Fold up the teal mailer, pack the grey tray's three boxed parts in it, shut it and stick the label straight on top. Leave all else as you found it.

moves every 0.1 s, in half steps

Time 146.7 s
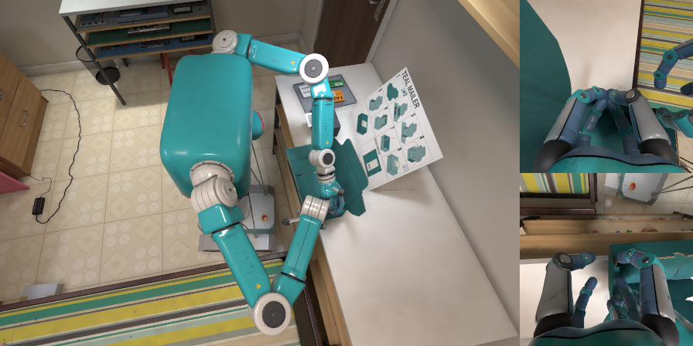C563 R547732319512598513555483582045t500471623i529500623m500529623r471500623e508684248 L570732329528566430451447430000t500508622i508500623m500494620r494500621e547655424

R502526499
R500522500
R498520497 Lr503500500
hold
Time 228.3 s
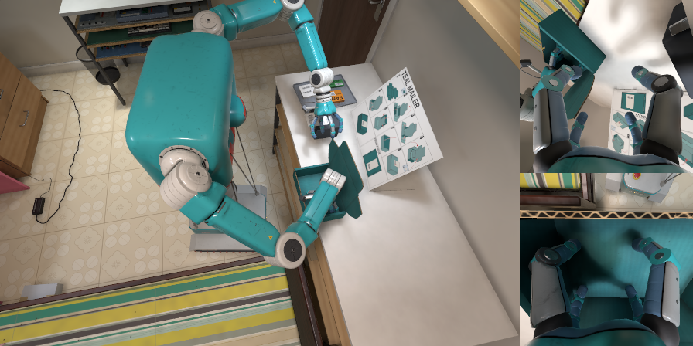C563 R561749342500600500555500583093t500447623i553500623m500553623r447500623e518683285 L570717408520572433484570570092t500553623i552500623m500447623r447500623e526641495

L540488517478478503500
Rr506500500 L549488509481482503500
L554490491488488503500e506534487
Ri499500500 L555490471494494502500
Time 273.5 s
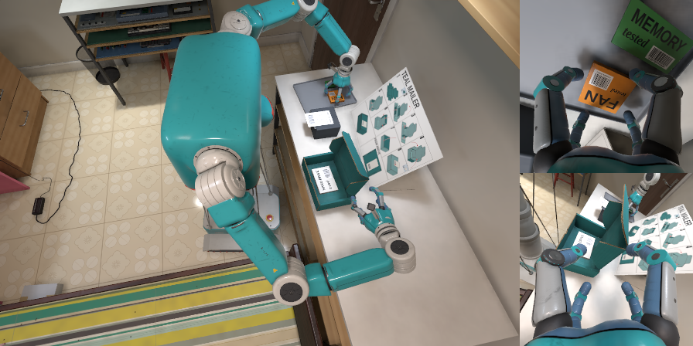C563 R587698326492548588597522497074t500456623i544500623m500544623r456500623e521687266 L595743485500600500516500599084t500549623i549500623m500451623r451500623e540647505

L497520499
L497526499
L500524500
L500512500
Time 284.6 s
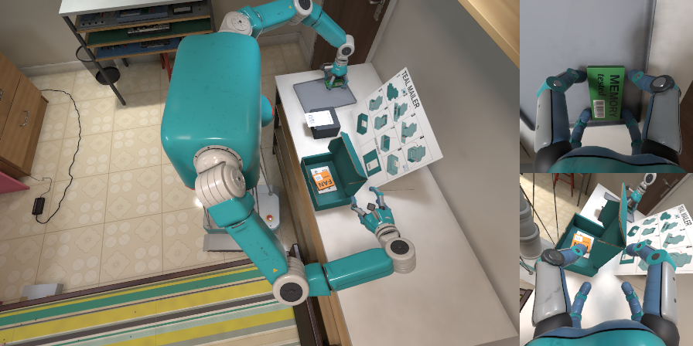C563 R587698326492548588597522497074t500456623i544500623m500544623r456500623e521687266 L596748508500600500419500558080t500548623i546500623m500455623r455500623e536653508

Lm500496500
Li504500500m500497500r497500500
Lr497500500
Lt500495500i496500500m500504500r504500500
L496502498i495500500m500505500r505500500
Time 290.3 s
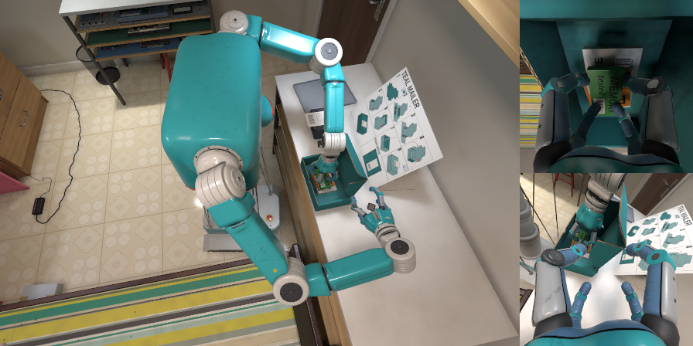C563 R587698326492548588597522497074t500456623i544500623m500544623r456500623e521687266 L565739369503599488555509583044t500536623i538500623m500479619r480500619e556653440

Rt500495500i505500500m500505500r495500500 Lt500497499i495500499
Lt500501500i501500500m500499500r499500500
Rm500503500 Lt500502500i502500500m500497500r497500500
L498494501t500503500i503500500m500496501r496500501
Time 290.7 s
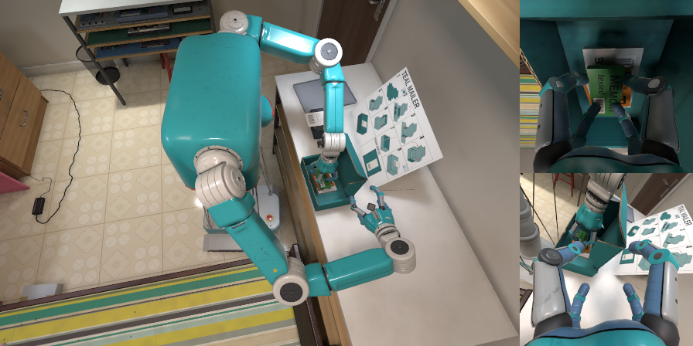C563 R587698326492548588597522497083t500451623i548500623m500548623r452500623e521687266 L565740369503599488555509583047t500538623i540500623m500478619r479500619e556654440

Rr499500500 L498492501t500503500i503500500m500495501r495500501
L500490500t500512500i512500500m500480503r479500503
R500498500 L499486498500498500500m500479503r478500503
R506502498498498497500 L494472499500490500500t500505500i506500500m500482502r481500502
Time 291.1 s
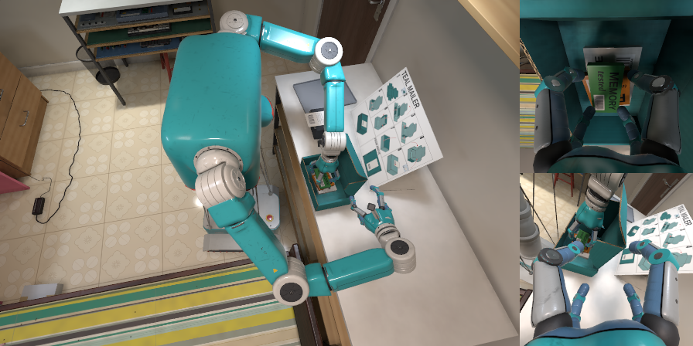C563 R587698326492548588597522497084t500451623i548500623m500549623r451500623e522687266 L565739369503599488555509583066t500546623i547500623m500467622r467500621e556653440

R512508500494496494500 L492458498501482502500i499500500m500490501r489500501
R514512500492494495500 L488448496502474503500
R516512499492494495500 L483446492502468503500m500497500e503460493
R516510499492496495500 L480448491501466502500
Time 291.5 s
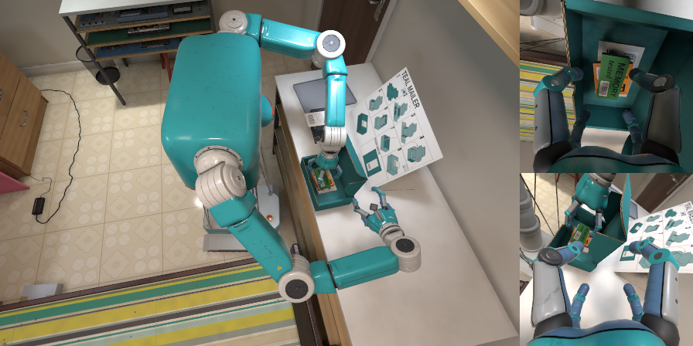C563 R590701326490552585598519500084t500451623i548500623m500549623r451500623e525686268 L563728368503599489539509592082t500549623i549500623m500453623r453500623e557646440

R516510499494496494500 L480450491501464502500r499500500
R516512499494496494500 L478450493502464503500
R516512499491496494500 L480452491502464503500
R515510497491496494500 L480454491502464503500
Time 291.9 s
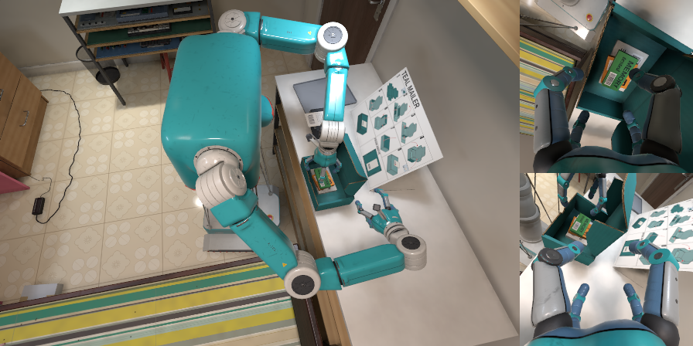C563 R594704325490557582599515502084t500451623i548500623m500549623r451500623e529684270 L559718366504600491513508599083t500548623i549500623m500452623r452500623e557639439

R515510497492496495500 L480454491502464503500
R516510499492496495500 L484452494502464503500
R516510499494496494500 L490450495504464502500
R516512499494496494500 L497446495502462503500
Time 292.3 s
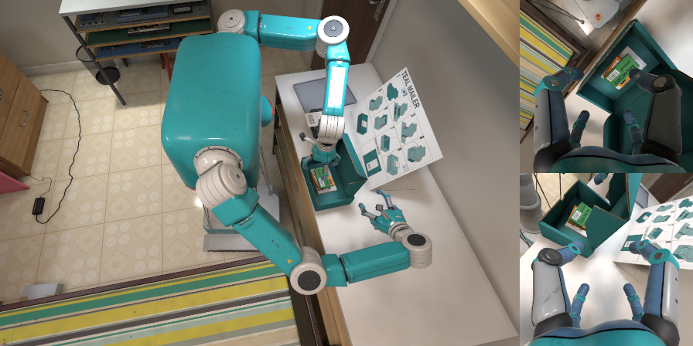C563 R598707325489561578599511505084t500451623i548500623m500549623r451500623e532682273 L556708365504600494485506599083t500548623i549500623m500452623r452500623e557633437

R516512499492494495500 L502446496502464503500e496466498
R516510499491494494500 L508446497502464503500e495464496
R516510499491496494500 L509446499501464502500
R516512499492496495500 L512448500501464502500
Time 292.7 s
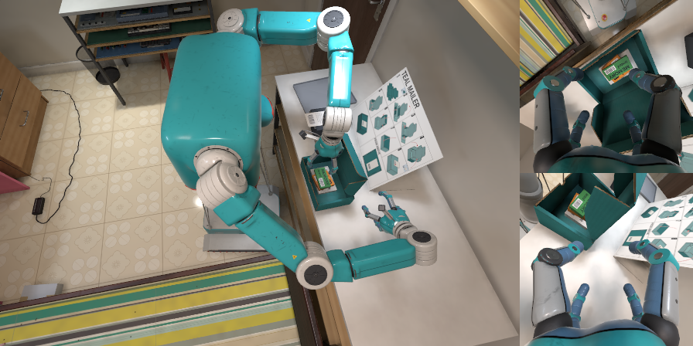C563 R602710324489566574599508508084t500451623i548500623m500549623r451500623e536680275 L557697364503600496459505591083t500548623i549500623m500452623r452500623e556626437

R516510499492496495500 L517448501502464503500
R516510499494496494500 L522450505502464503500
R515512497494496494500 L528452506504464502500
R516510499492496495500 L542464509504468502500
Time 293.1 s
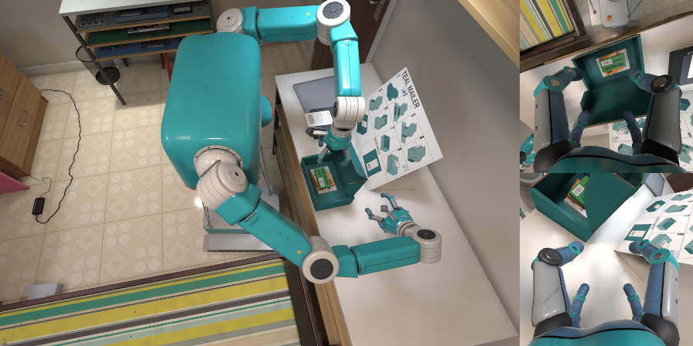C563 R605713324489570571599505511084t500451623i548500623m500549623r451500623e539678279 L562687365502600499435502576083t500548623i549500623m500452623r452500623e555621437

R516510499491496494500 L557476511501472502500
R516512499491496494500 L578490516501476502500
R516512499492496495500 L593502518501478502500e502516492
R516510499494496494500 L599508519501480502500e499518484
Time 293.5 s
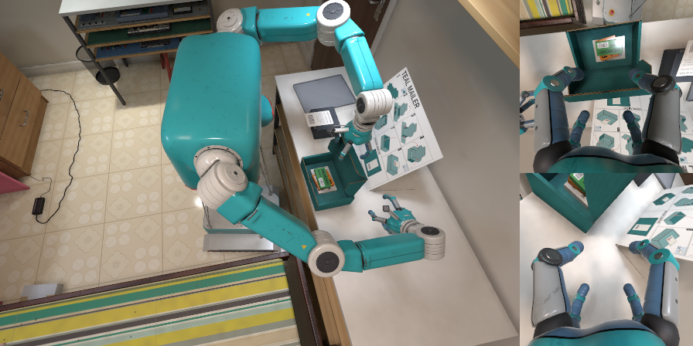C563 R609717323489574566599502514084t500451623i548500623m500549623r451500623e543675282 L578684368500600500422500563083t500548623i549500623m500452623r452500623e555622437

R516510499494496494500 L591508519500482500500e501524476
L555504512502488499500
R501498502497498499500 L518500505
hold
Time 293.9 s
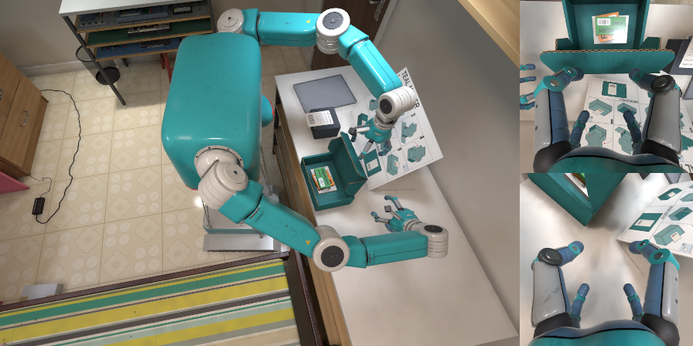C563 R612718323490577563599500516084t500451623i548500623m500549623r451500623e545674285 L591686371499600501417499555083t500548623i549500623m500452623r452500623e555626433

R497496499
R498500504 L497500499
R496514531 L492514498499498498500
R492530560 L481528500
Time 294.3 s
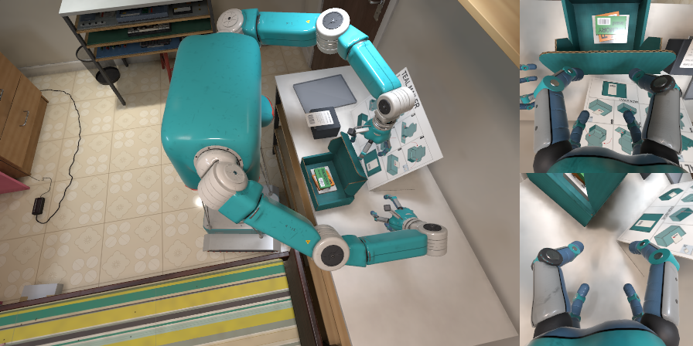C563 R611720326489577563599500516084t500451623i548500623m500549623r451500623e545675286 L591687371500600500416500555083t500548623i549500623m500452623r452500623e555626434

R490538573500498500500 L467528500500498500500
R491538575 L455520493
R490536573502498499500 L447516489
R489536571 L442516488
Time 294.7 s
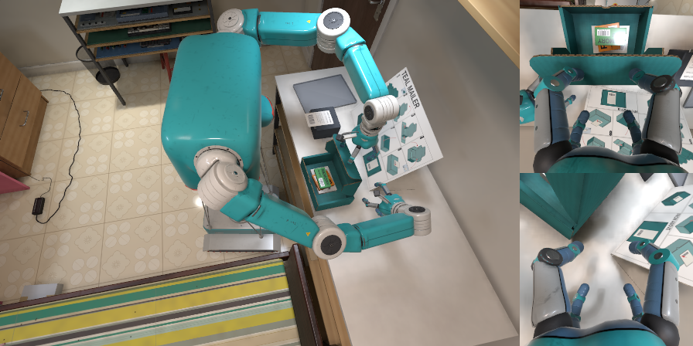C563 R610728340489577563598500517084t500451623i548500623m500549623r451500623e545680294 L584692370500600500416500554083t500548623i548500623m500452623r452500623e556627436

R489530567 L443520489
R489522560 L447524489e499500498
R487518554 L450528490
R485514550 L452530488501500497500
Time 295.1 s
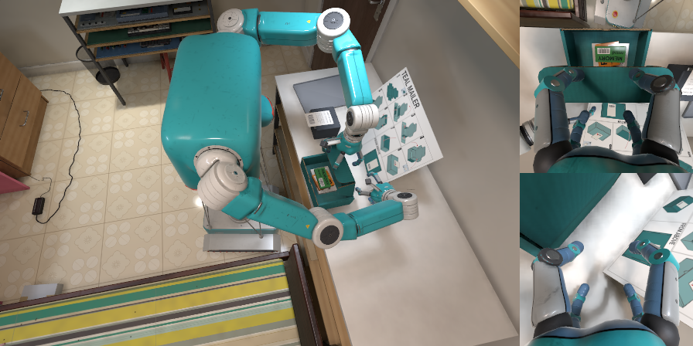C563 R608735355488576564598500518084t500451623i548500623m500549623r451500623e545683301 L571698367500600500416500554083t500548623i548500623m500452623r452500623e556628436

R484512549 L456532491501500494500
R485510546 L461532492502500492500i501500500
R482510535 L464534492503500491500
R482506524 L467534493502500489500
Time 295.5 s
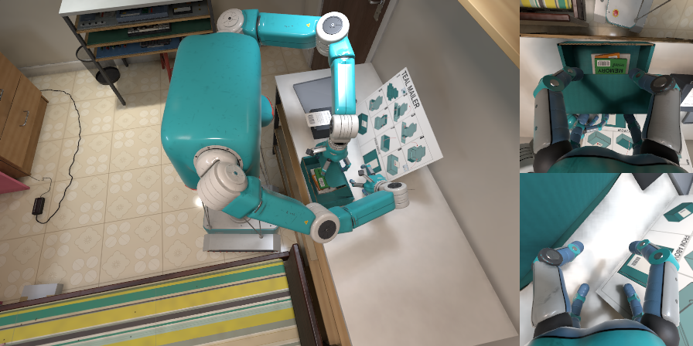C563 R604738364488576563598500518084t500451623i548500623m500549623r451500623e543686305 L563706366506600502416504554084t500549623i549500623m500451623r451500623e556629433

R488502510 L478530495502500482500
L491526497505500478500m500502501
L502526499503498483500i498500500r502500501
R500496500 L508526502t500499500i497500500m500503501r503500501e497508488
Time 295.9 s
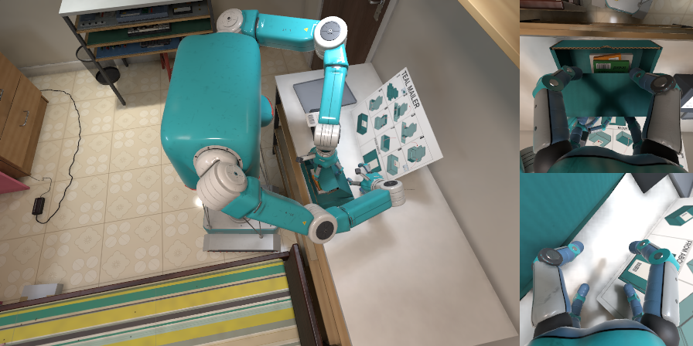C563 R603738366489576563598500518084t500451623i548500623m500549623r451500623e543687305 L560712365519598505417513554086t500549623i550500623m500450623r450500623e554629428

L514526503499500506500t500496500i494500500m500507500r507500500
L517526503497500517500t500490499i486500499m500515499r515500499
L518526505495498525500t500484498i477500497m500524497r524500497
L518528505493498529500t500481498i472500496m500529496r529500496
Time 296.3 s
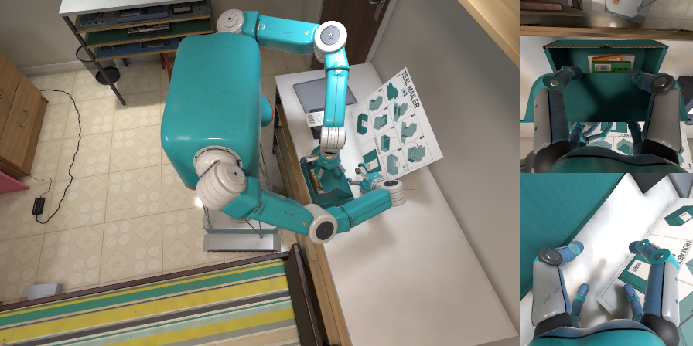C563 R603738366489576563598500518084t500451623i548500623m500549623r451500623e543688305 L563716365511599503416507554076t500544623i546500623m500454623r455500623e555634430

L512520504t500490499i483500498m500518498r518500498
Lt500499500i495500500m500505500r504500500
L504506502498500504500t500501500i499500500m500500501r499500501
Rt500498500 Lt500503500i502500500m500497501r496500501
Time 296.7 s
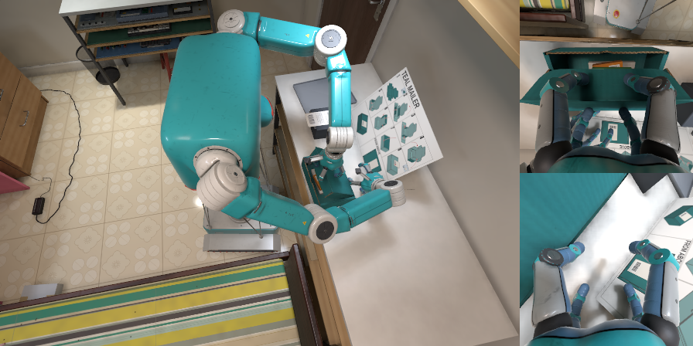C563 R603738366489576564598500518083t500453623i548500623m500549623r451500623e543688305 L564719365503600501416502554064t500540623i540500623m500462622r463500622e556638432

Lt500504500i503500500m500494501r494500501
Rt500497500 Lt500504500i504500500m500492501r492500501
L504500502t500504501i505501500m500493501e502514506
Li504501500m500496500e503526508
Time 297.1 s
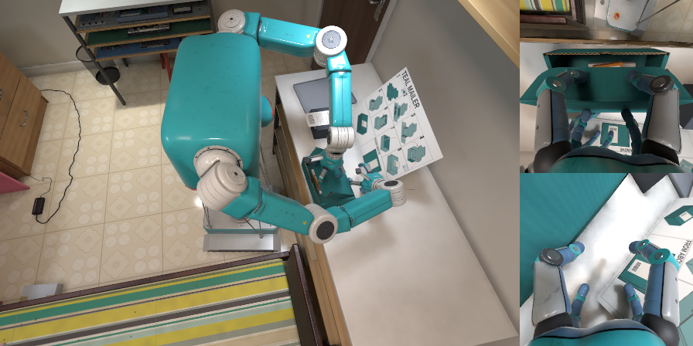C563 R603738366488576564598500518083t500452623i548500623m500549623r451500623e543687305 L564719366502600500416501554077t500546623i545500623m500455623r456500623e556639433

Rt500497499 L504500502502500499500i503501500m500498500r497500500e502532506
L498512501504500488500t500501500i502501500e499530498
L490524499507500474500i501501500m500499500e495518484
Rt500497500 L484532498505500468500
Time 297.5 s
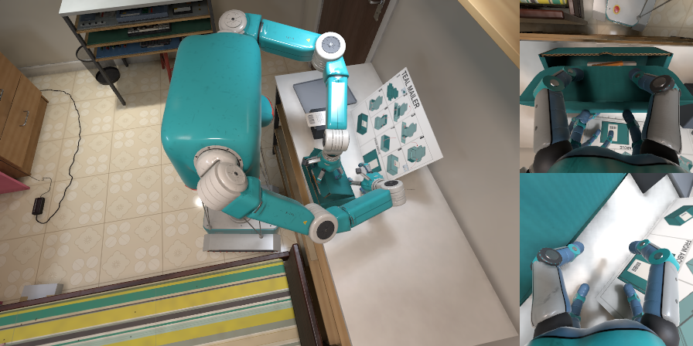C563 R603738366488576563598500518084t500452623i548500623m500549623r451500623e543687305 L563722365510599503416507554082t500549623i549500623m500453623r454500623e556644432

L487532499505500468500i500501500m500499500r499500500
Rt500496500 L487530499506500472500
L490528499506500480500m500499500
L490516499500500500500
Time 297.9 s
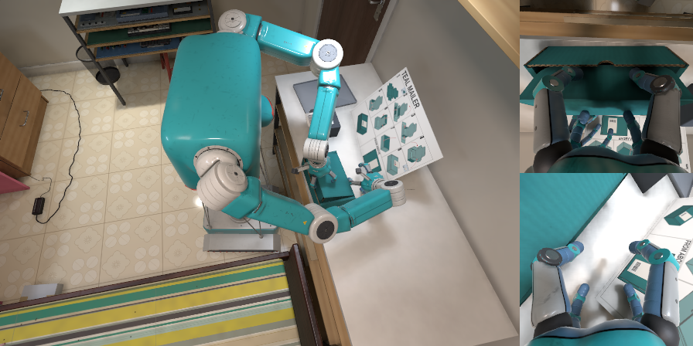C563 R603738366488576564598500518084t500451623i548500623m500549623r451500623e543687305 L560728365529596506419521555084t500549623i549500623m500452623r452500623e553645426

L490504499496500519500m500501500
Rt500497500 L492500498494500530500t500495500i495501500m500507500r507500500
L490502499493500533500t500491500i489500500m500512500r512500500
L492508498494500530500t500501500i500500501m500500501r500500501
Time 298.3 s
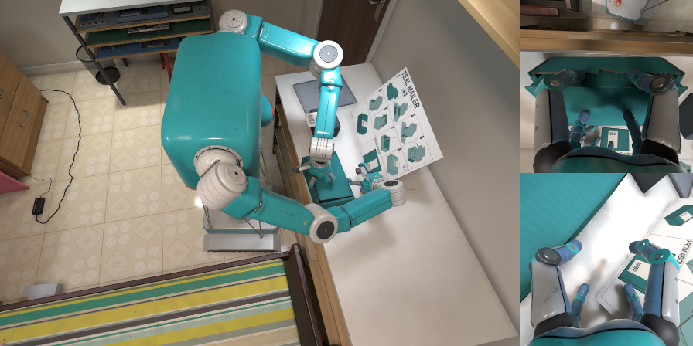C563 R603738366488576563598500518087t500449623i548500623m500549623r451500623e543687305 L558729364511599502416508554076t500545623i545500623m500455623r455500623e555649430

Rt500500501 L493514500495500525500i503500500m500497500
L496516501495500522500m500494500r493500500
Rt500501500 L498512501497500514500
L500504500m500498500r496500500
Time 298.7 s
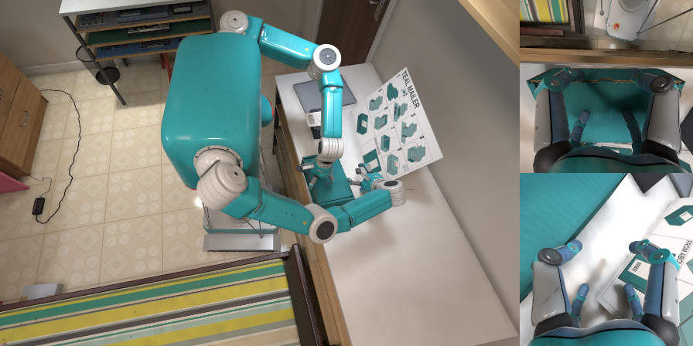C563 R603738366488576563598500518086t500449624i548500623m500549623r451500623e543687305 L557732364496600499416497554082t500548623i548500623m500452623r453500623e554654432

Rt500502500 Lr496500500
hold
Rt500501500 L500498500m500498500
hold
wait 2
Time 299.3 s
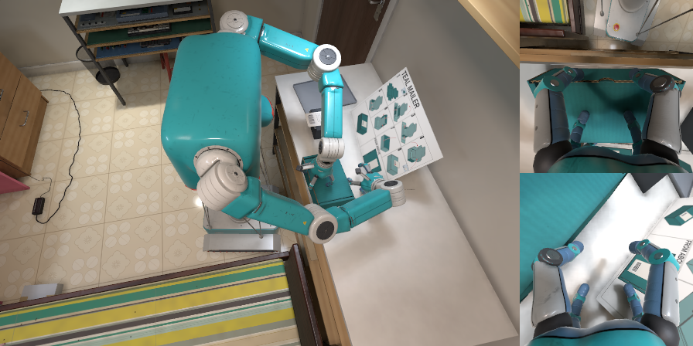C563 R603738366489576564598500518084t500451623i548500623m500549623r451500623e543687305 L557732364496600499416497554083t500549623i548500623m500452623r450500623e554654432

hold
R504488495t500508500i495500500m500491500r508500500 L493478504497496499500t500492500i491500500m500508500r508500500
R511478491t500511500m500490500r510500500 L489460509493492500500t500488500i488500500m500512500r512500500
R513474491t500504500i495500500m500495500r505500500 L491462520485486503500t500488500i488500500m500512500r512500500
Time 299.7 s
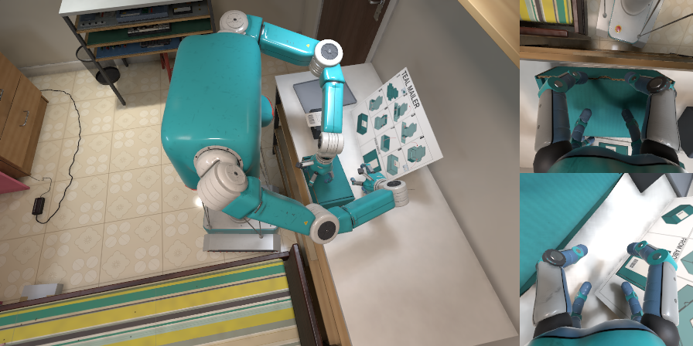C563 R605736365489576564598500518069t500459623i545500623m500542623r458500623e543686305 L555727365496600495414499551067t500540623i540500623m500459623r458500623e556652435

R512474492t500504500i495500500m500495500r505500500 L494476528479480504500t500488500i488500500m500512500r512500500
R511474488498502501500i495500500m500497500 L495486537476476504500t500488500i488500500m500512500r512500500
R511474481496504501500t500501500i499500500m500499500r501500500 L496490538474474505500t500488500i488500500m500512500r512500500
R509474473493506500500t500507499i490500499m500490499r510500499 L496490538474472505500t500494500i495500500m500505500r511500500
